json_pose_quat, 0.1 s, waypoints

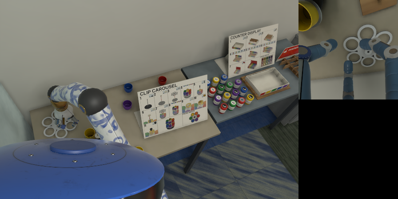R 496 188 159, 0 0 -100, 67 75 0, 44, tips 0 -30 147, 26 15 147, -26 15 147. Base. Camera -222 122 1298, 51 -28 -82, -39 -92 7
{"arm": {"position": [0.496, 0.188, 0.159], "rotation": [0.001, -0.356, -0.934, 0.000], "gripper": 0.044, "thumb": [0.000, -0.030, 0.147], "index": [0.026, 0.015, 0.147], "middle": [-0.026, 0.015, 0.147]}, "base": [0.000, 0.000, 0.000]}

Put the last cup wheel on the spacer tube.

{"arm": {"position": [0.496, 0.187, 0.160], "rotation": [0.001, -0.352, -0.936, 0.000], "middle": [-0.027, 0.015, 0.147]}, "base": [-0.011, 0.030, 0.000]}
